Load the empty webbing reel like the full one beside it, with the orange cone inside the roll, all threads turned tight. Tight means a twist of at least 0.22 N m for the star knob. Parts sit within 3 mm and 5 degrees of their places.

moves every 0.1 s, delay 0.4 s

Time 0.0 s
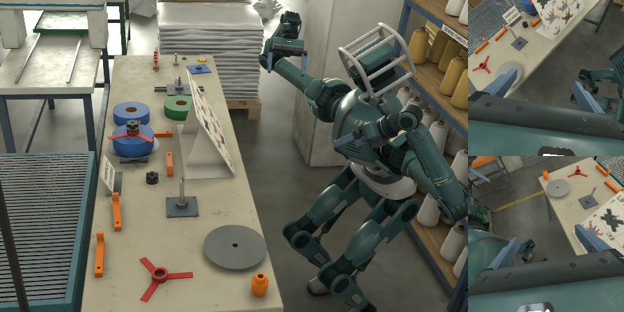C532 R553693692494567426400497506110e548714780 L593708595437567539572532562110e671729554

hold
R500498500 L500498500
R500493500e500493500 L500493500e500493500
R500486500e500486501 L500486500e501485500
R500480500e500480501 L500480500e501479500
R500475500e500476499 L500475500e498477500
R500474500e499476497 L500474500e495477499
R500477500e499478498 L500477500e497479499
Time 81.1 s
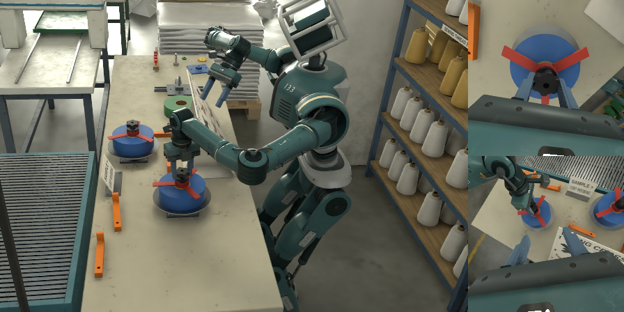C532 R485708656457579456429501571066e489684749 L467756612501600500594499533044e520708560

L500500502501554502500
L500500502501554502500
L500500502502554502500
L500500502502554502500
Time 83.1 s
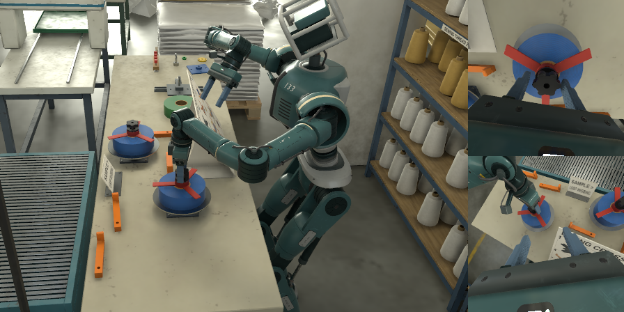C532 R485708656457579456429501571066e489684749 L466756612500600500504500400061e521707560

L500500500500448499500
L500500500500448499500
L500500500500447499500e500500500
L500500499500447499500
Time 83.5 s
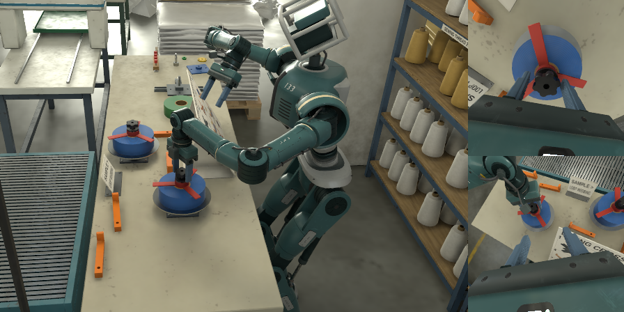C532 R485708656457579456429501571066e489684749 L466756612500600501573500431061e521708560

L500500500500448499500
L500500500500448499500
L500500500500447500500
L500500500500448500500
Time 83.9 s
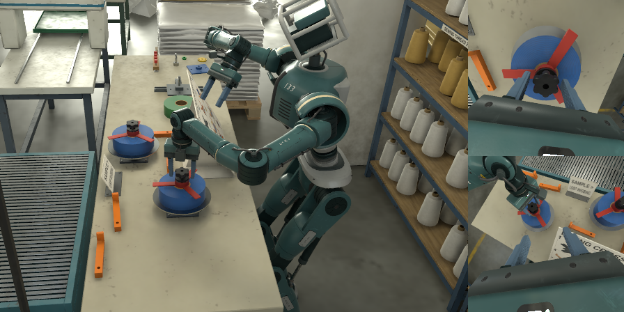C532 R485708656457579456429501571066e489684749 L467757612500600500600500501061e521708560

L500500500501448499500
L500500500501448499500
L500500500500448499500e499498500
L500500500500447499500
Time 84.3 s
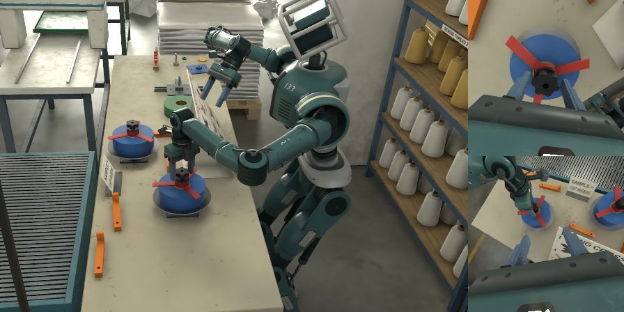C532 R485708656457579456429501571066e489684749 L466756612500600500577500564061e521709560

L500500500500447499500
L500500500500448499500
L500500500500448499500
L500500500500447499500
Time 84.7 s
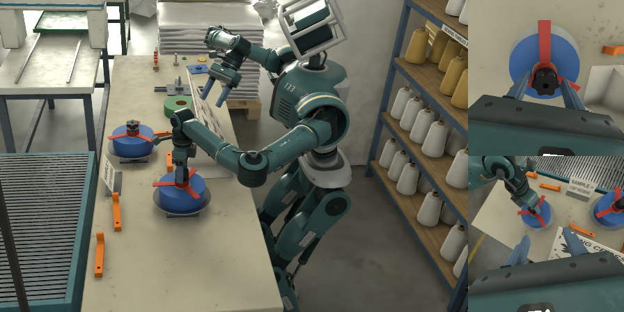C532 R485708656457579456429501571066e489684749 L467757612500600500501500600061e521710560

L500500500500447499500
L500500500500449499500
L500500500500458500500
L500500500500469500500
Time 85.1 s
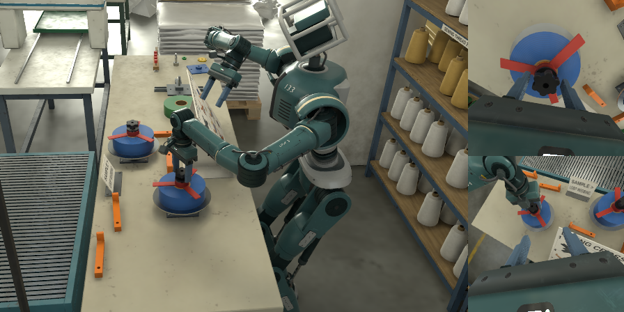C532 R485708656457579456429501571066e489684749 L466756612500600500431500572061e521711560

L500500500500484500500
hold
L500500500500499500500
hold
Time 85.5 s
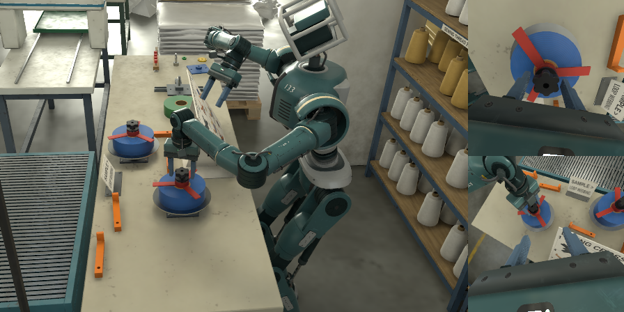C532 R485708656457579456429501571066e489684749 L467756612500600500400500508061e521712560

hold
L500500500500501500475
hold
hold
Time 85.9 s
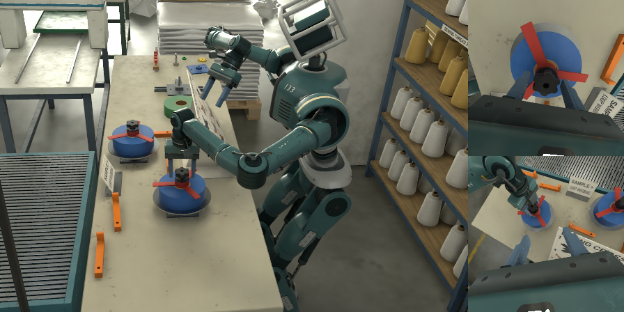C532 R485708656457579456429501571066e489684749 L466756612500600500400500493061e521712560

hold
hold
hold
L500500500500503500500
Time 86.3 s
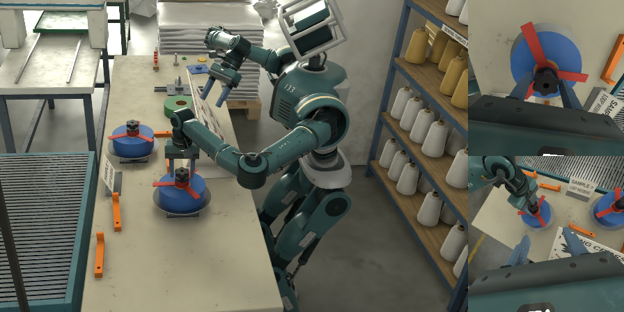C532 R485708656457579456429501571066e489684749 L466756612500600500400500494050e521712560

L500500500500522500500
L500500500500542501500
L500500500500551501500
L500500500500552501500
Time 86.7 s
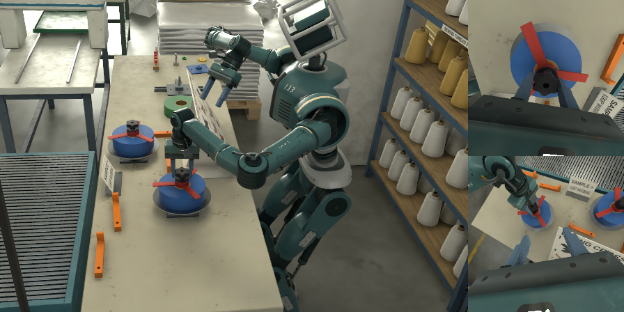C532 R485708656457579456429501571066e489684749 L466756612500600500400500494045e521712560

L500500500500553501500
L500500500500554501500
L500500500500554501500
L499500501501553501500
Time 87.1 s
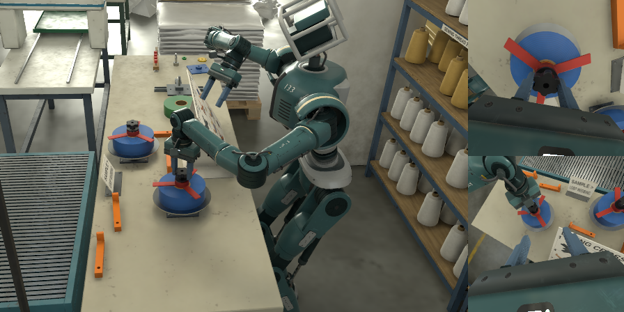C532 R485708656457579456429501571066e489684749 L467756612500600500414500551045e521712560

L499500501501553501500
L499500501501553502500
L499500501501554502500
L500500501500554501500e500494499
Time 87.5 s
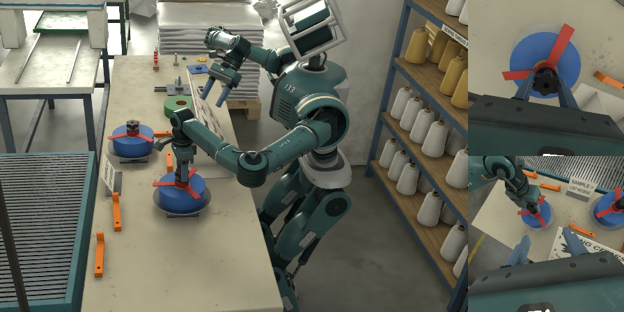C532 R485708656457579456429501571066e489684749 L467756612501600500467500594045e520711560

L500500501500554501500
L500500501500554501500
L500500501500553501500
L500500501500553502500
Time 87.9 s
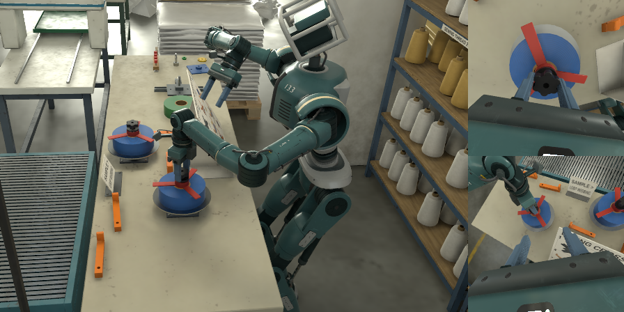C532 R485708655457579456429501571066e489684749 L467757612500600501552499586045e521710560

L500500501500553502500
L500500501500554502500
L500500501500554502500
L500500501501554502500
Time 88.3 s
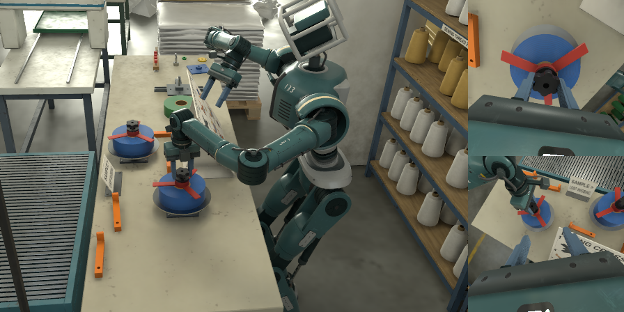C532 R485708655457579456429501571066e489684749 L467757612501600500594499533044e520708560

L500500502501553502500
L500500502501553502500
L500500502502554502500
L500500501502554502500
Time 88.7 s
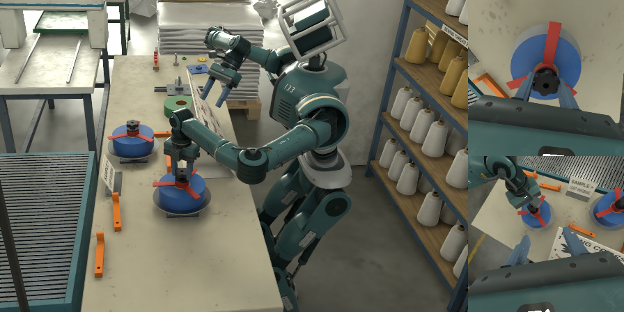C532 R485708656457579456429501571066e489684749 L466757612501600499585499448044e520708560

L500500501502553501500
L500500501501551501500e502497498
L500500501501538501500
L500500501501524500517
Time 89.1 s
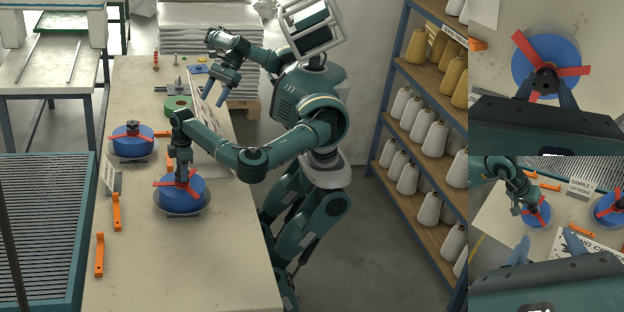C532 R485708656457579456429501571066e489684749 L466757612500600499523499403044e520707560

L500500501501511500500
hold
hold
L500500500500496500500
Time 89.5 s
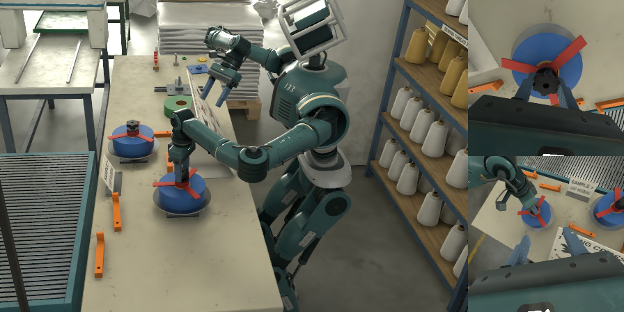C532 R485708655457579456429501571066e489684749 L466757612500600500461500408044e520706560

L500500500500479500500
L500500500500459499500
L501500500501449499500
L500500500501448499500
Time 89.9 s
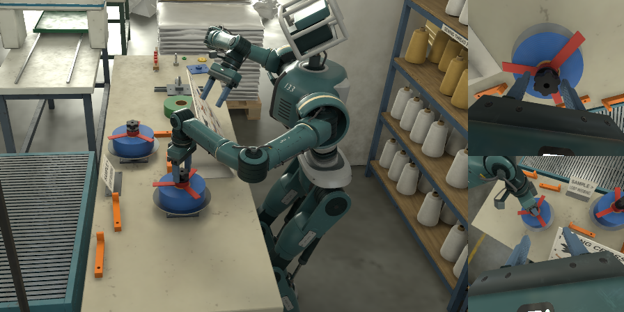C532 R485708656457579456429501571066e489684749 L466757612500600500455500410061e521706560

L500500499500448499500
L500500500500447499500
L500500501500447499500
L500500500500448499500
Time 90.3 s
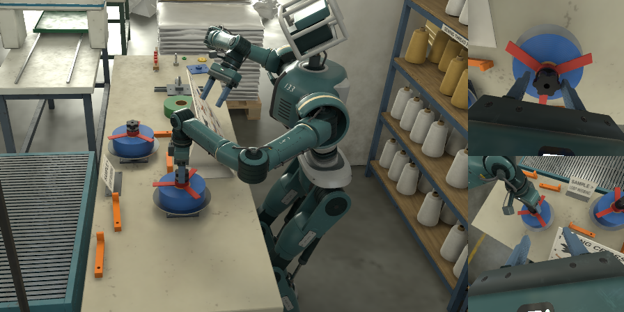C532 R485708656457579456429501571066e489684749 L467757612500600501513501401061e521707560

L500500500500448499500e501499499
L500500500500447499500
L500500500500447500500
L500500500501447500500
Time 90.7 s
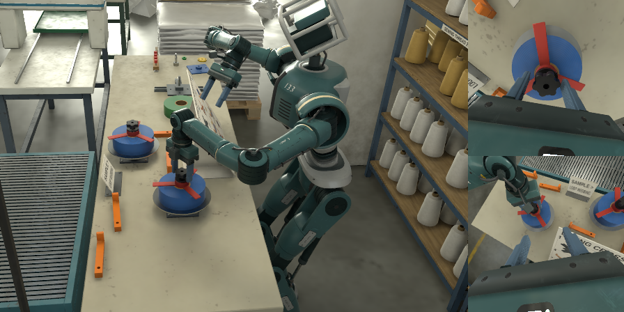C532 R485708656457579456429501571066e489684749 L467757612500600500572500431061e521708560

L500500499501448499500
L500500500500448499500
L500500500500448499500
L500500500500447499500
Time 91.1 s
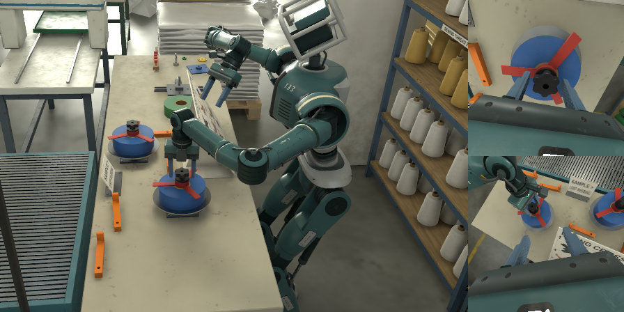C532 R485708656457579456429501571066e489684749 L466757612500600500600500502061e520708560

L500500500500447499500
L500500500500448499500
L500500500500448499500
L500500500500447499500e501500499
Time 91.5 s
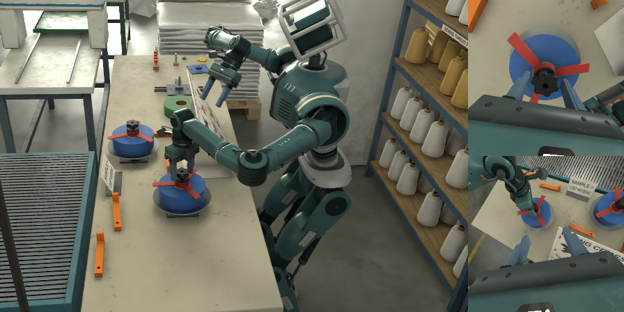C532 R485708656457579456429501571066e489684749 L467757612500600501563500577061e521709560

L500500500500447500500
L500500500500448500500
L500500500501448499500
L500500500501448499500
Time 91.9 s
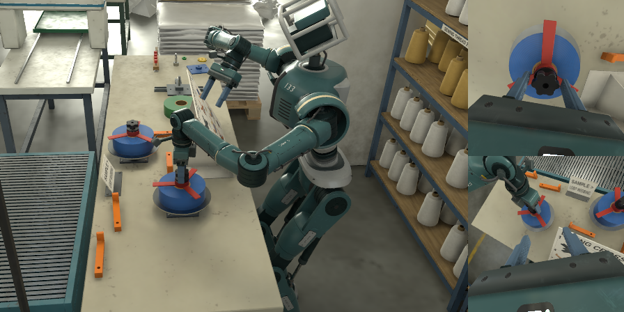C532 R485708656457579456429501571066e489684749 L467757612500600500491500600061e521711560

L500500500500447499500
L500500500500449499500
L500500500500458499500
L500500500500469499500
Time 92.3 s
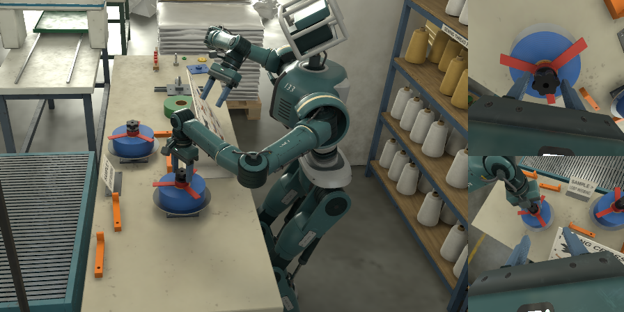C532 R485708656457579456429501571066e489684749 L466757612500600501424499565061e521711560

L500500500500483500500
hold
L500500500
hold
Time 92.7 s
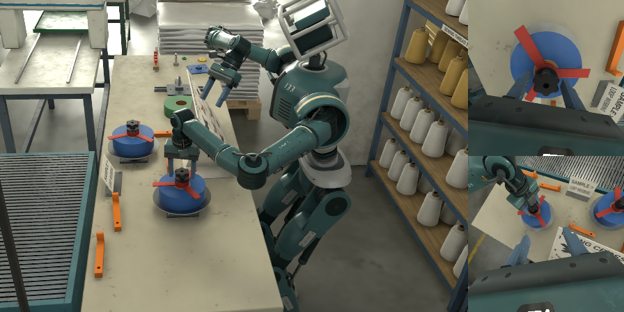C532 R485708656457579456429501571066e489684749 L467757612500600500400500503061e521713560

L500500500500500500475
hold
hold
hold
hold
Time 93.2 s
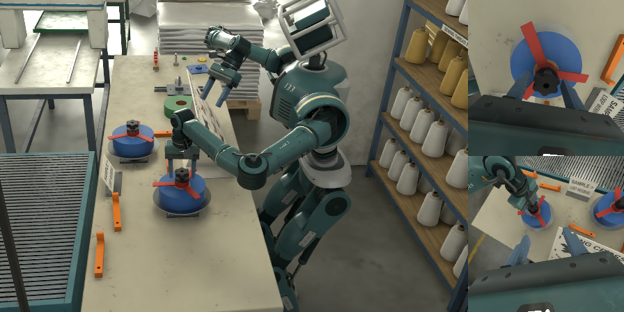C532 R485708656457579456429501571066e489684749 L467757612500600500400500494061e521713561

hold
L500500500500504500500
L500500500500522500500
L500500500500542500500
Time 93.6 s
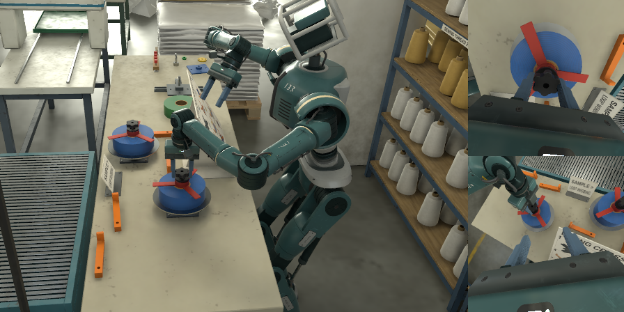C532 R485708656457579456429501571066e489684749 L466757612500600500400500493045e521713560

L500500500500551501500
L500500500500553501500
L500500500500553501500
L500500500500554502500
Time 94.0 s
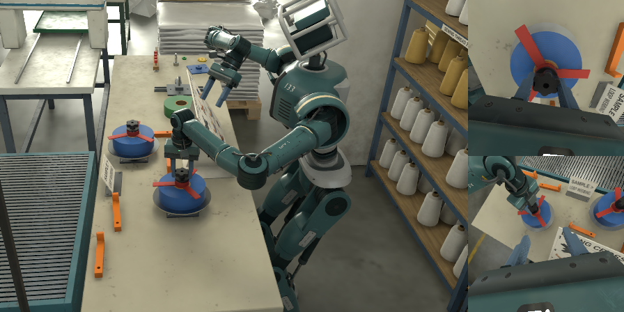C532 R485708656457579456429501571066e489684749 L467757612500600500401500515045e521713560

L500500501500554502500e501495498
L500500501500553501500
L500500501500553501500
L500500501500554501500
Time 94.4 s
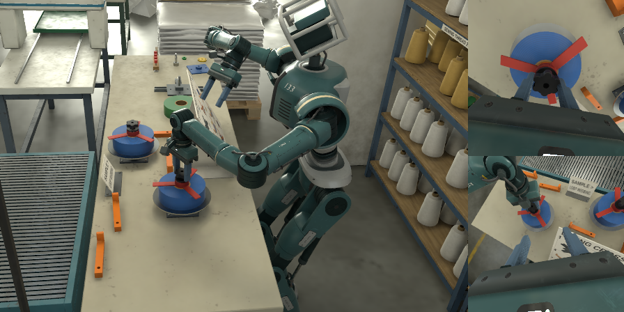C532 R485708656457579456429501571066e489684749 L467757612501600500440500580045e521712560

L500500501500554501500
L500500501500553501500
L500500501500553501500
L500500501500554501500
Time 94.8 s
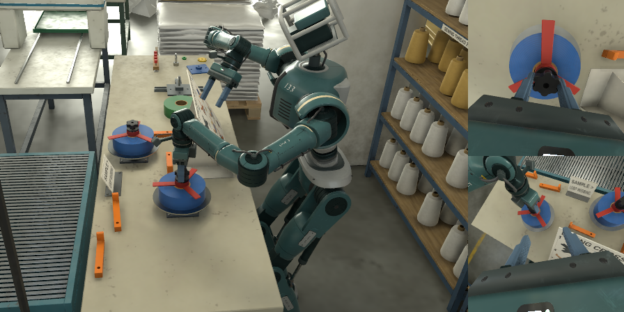C532 R485708655457579456429501571066e489684749 L467757612500600500505500600045e521710560

L500500501500554501500
L500500501500553501500
L500500501500553502500
L500500501500554502500
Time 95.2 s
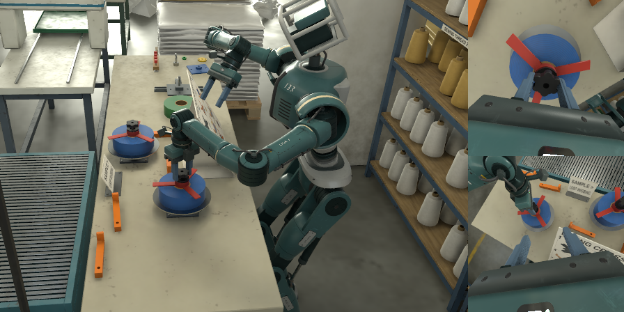C532 R485708656457579456429501571066e489684749 L467757612500600501581499559045e521709560

L500500501500554502500
L500500501501553502500
L500500501501553502500
L500500501501553502500
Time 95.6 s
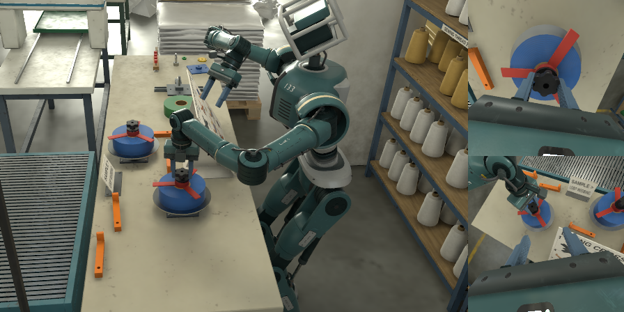C532 R485708656457579456429501571066e489684749 L467757612501600500600499495044e520709560

L500500501501554502500e501494498
L500500501501554502500
L500500501501553501500
L500500501501550501500
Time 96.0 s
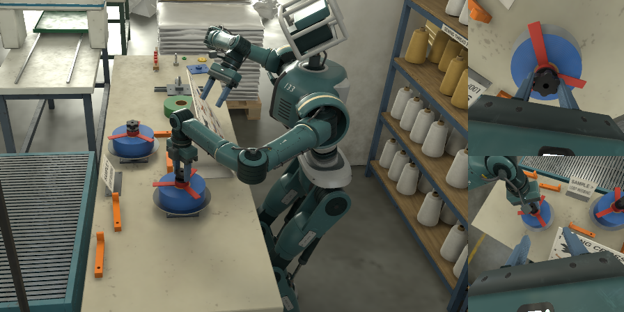C532 R485708656457579456429501571066e489684749 L467757612501600499567499425044e520708560

L500500501501538501500
L500500501501524500517
L500500501501511500500
hold
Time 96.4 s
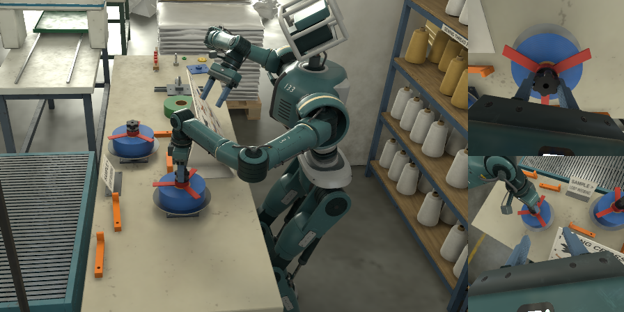C532 R485708656457579456429501571066e489684749 L466757612500600499485499401044e520706560

L500500500500500500500
L500500500500496500500
L500500500500478500500
L500500500500459499500
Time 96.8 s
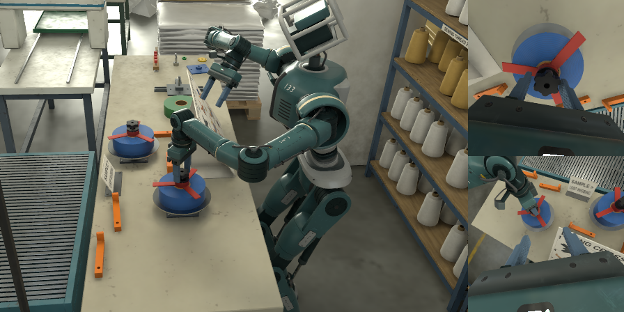C532 R485708656457579456429501571066e489684749 L466757612500600500455500411060e520706560

L500500500500450499500
L500500500500448499500
L500500499501447499500
L500500499501447499500
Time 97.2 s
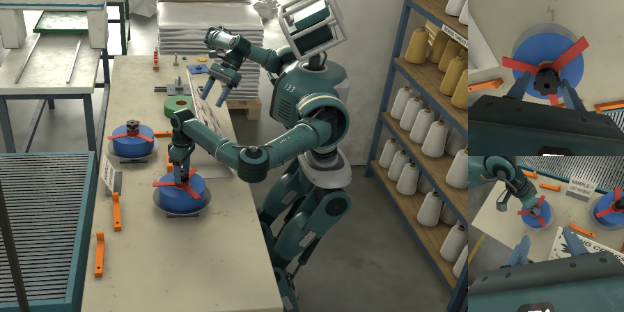C532 R485708656457579456429501571066e489684749 L466757612500600500476500403061e521706559

L500500500500448499500
L500500500500448499500
L500500500500448499500
L500500500500447499500
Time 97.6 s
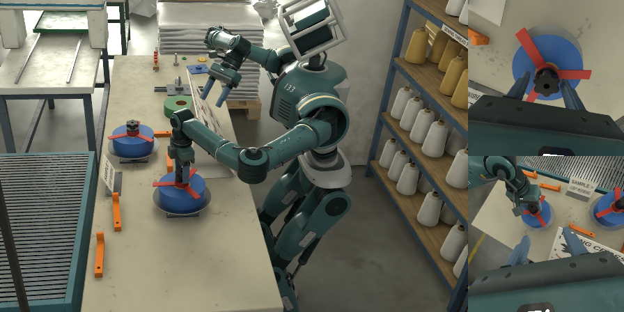C532 R485708656457579456429501571066e489684749 L466757612500600501541500409061e521707560

L500500500500448500500
L500500500500448500500
L500500500500447499500
L500500500501447499500
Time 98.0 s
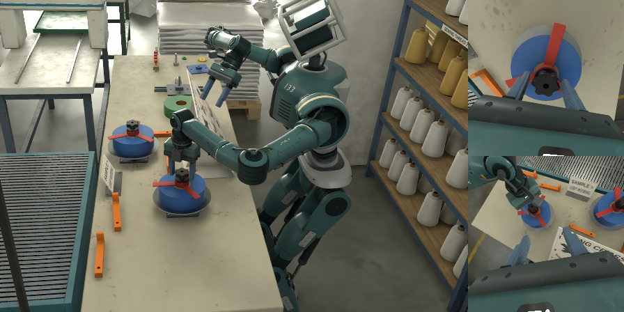C532 R485708656457579456429501571066e489684749 L467757612500600501593500464061e521708560

L500500500501448499500e500500500
L500500500500448499500
L500500500500448499500
L500500500500448499500
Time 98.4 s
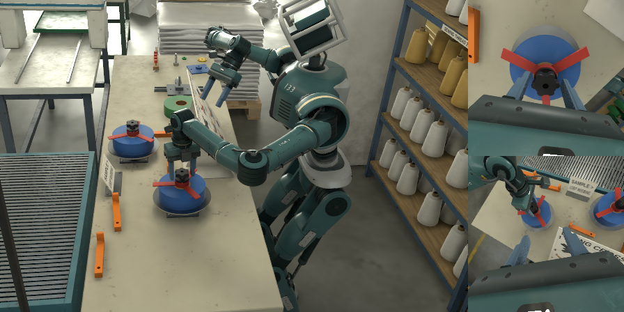C532 R485708656457579456429501571066e489684749 L466757612500600500588500548061e521709560

L500500500500447499500
L500500500500447499500
L500500500500447499500
L500500500500448499500
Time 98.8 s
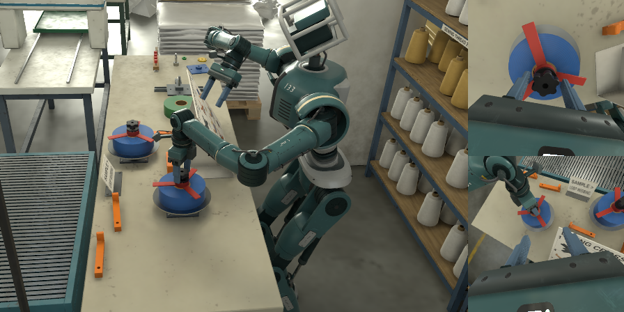C532 R485708656457579456429501571066e489684749 L466757612500600501530499596061e521710560

L500500500500448499500
L500500500500448499500
L500500500500447500500e501500499
L500500500500449500500
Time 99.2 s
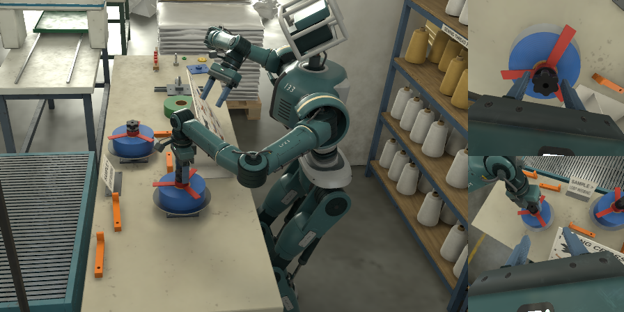C532 R485708656457579456429501571066e489684749 L466757612500600500454500589061e521711560

L500500500501458499500
L500500500501469499500
L500500500500483500500
hold
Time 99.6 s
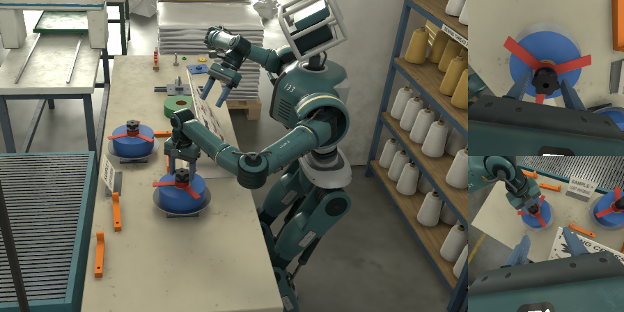C532 R485708656457579456429501571066e489684749 L466757612500600500409500540061e521712560

hold
L500500500500500500475
hold
hold
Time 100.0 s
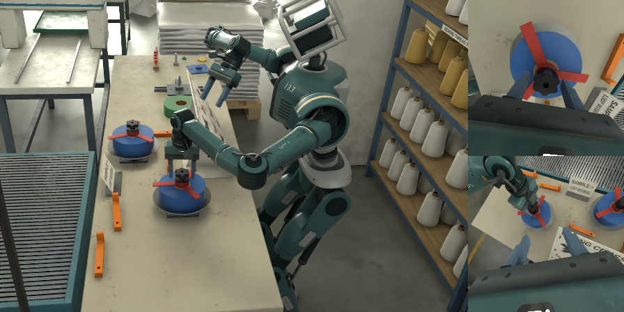C532 R485708656457579456429501571066e489684749 L466757612500600500400500493061e521713560

hold
hold
hold
L500500500500504500500
